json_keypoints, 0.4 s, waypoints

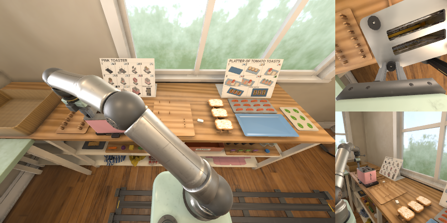R 379 566 1012, 0 0 -100, -23 -97 0, 24. Base. Camera 9 150 1481, 64 0 -77, 0 -100 0
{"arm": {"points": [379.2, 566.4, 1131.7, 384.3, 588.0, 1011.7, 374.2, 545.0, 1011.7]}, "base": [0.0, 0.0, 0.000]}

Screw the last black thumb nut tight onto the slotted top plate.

{"arm": {"points": [379.2, 566.4, 1130.7, 395.0, 573.9, 1010.7, 363.6, 558.9, 1010.7]}, "base": [0.0, 0.2, 0.000]}
